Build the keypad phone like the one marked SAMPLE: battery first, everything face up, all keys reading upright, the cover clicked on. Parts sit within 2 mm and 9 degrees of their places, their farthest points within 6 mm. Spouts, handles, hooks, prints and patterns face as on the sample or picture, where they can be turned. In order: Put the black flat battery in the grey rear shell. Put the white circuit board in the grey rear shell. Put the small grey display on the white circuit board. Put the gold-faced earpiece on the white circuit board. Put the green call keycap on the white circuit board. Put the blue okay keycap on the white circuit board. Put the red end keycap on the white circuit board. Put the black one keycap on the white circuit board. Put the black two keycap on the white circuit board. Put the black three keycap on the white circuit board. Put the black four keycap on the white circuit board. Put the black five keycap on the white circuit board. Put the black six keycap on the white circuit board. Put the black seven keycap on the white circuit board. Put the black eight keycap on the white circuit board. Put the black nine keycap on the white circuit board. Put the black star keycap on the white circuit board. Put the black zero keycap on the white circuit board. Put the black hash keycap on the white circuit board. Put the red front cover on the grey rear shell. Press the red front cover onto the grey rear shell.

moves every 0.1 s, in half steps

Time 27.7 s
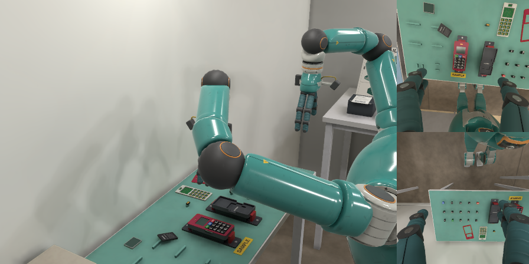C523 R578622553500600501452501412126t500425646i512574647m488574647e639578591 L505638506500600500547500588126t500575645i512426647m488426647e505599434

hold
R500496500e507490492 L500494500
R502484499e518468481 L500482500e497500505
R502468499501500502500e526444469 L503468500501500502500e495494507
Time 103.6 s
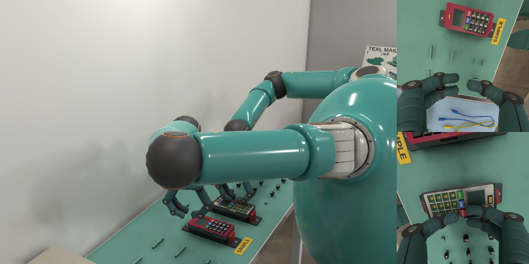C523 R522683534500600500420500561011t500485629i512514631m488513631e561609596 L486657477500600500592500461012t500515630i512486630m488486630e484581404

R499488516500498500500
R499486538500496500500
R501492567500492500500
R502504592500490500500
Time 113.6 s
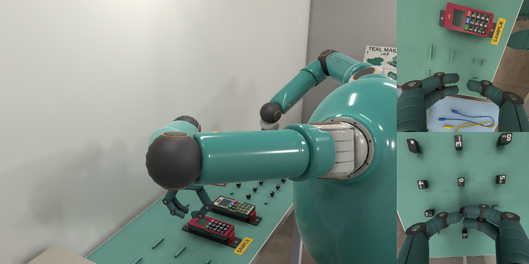C523 R556689586500600500415500553002t500489630i512510631m488507630e613597621 L486657477500600500592500461012t500515630i512486630m488486630e484582404

R493456488500520500500
R485454474500542500500
R476468458500566500500
R469484446499586498500e445512494
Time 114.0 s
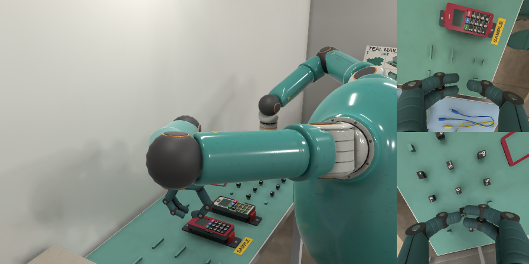C523 R553680580500600500436500577002t500489630i512510631m488507630e610595620 L486657477500600500592500461012t500515630i512486630m488486630e484581404

R465496441499596498500e437520490
R462500436499602498500e433528485
R462500436499604498500e434532482
R464502437499604498500e434534480
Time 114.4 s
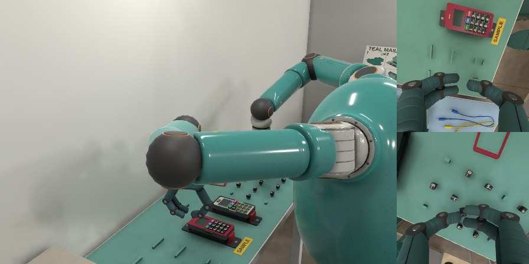C523 R544679567500600500505500600002t500489630i512510631m488507630e596600617 L486657477500600500592500461012t500515630i512486630m488486630e484581405

R463500438500604500500
R463498438500606500500
R464500437500606500500
R464502437499604498500
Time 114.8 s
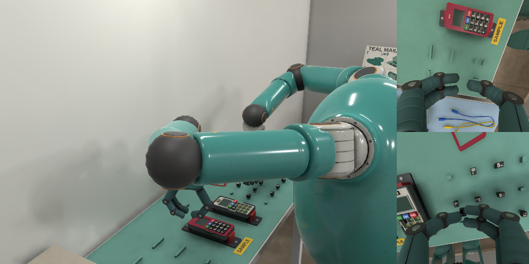C523 R536679553500600500573500568002t500489630i512510631m488507630e582608611 L486657477500600500592500461012t500515630i512486630m488486630e484581405

R462500436499606498500
R463500438500604500500
R462500436500604500500e444528452
R464502439500600500500
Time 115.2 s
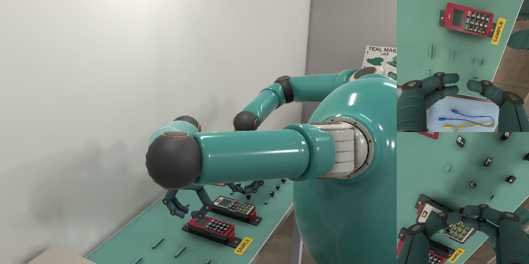C523 R528680539500600500600500496002t500489630i512510631m488507630e569615602 L486657477500600500592500461012t500515630i512486630m488486630e484582405

R468502444500594500500
R474506457500576500500
R481512469500552500500
R489514483498528501500
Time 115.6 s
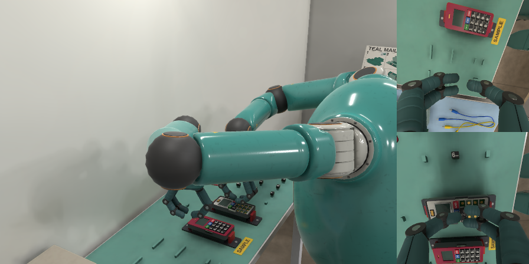C523 R522681529500600500582500443002t500489630i512510631m488507630e562621593 L486657477500600500592500461012t500515630i512486630m488486630e484582404

R495510494498512501500
R500506500500504500500
hold
hold
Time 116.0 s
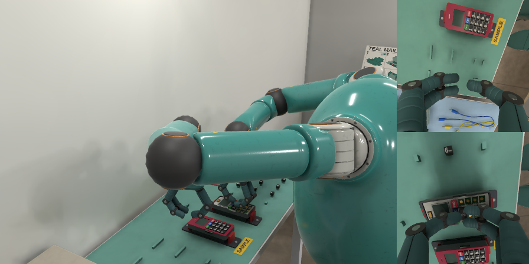C523 R522682529500600500579500439002t500489630i512510631m488507630e562622592 L486657477500600500592500461012t500515630i512486630m488486630e484582404

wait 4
R498502501
R498504501500502500500
R500506500
Ri500496498
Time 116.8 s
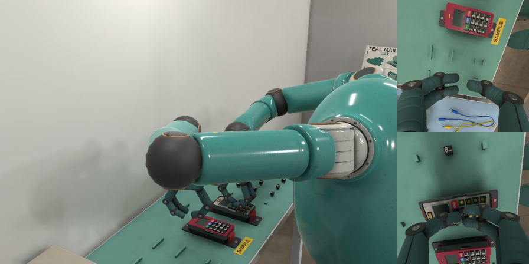C523 R522683529500600500579500438002t500489630i512510631m488507630e562623592 L486657477500600500592500461012t500515630i512486630m488486630e484582404

hold
hold
Rt500501500i500498499
Rt500501500i500501500
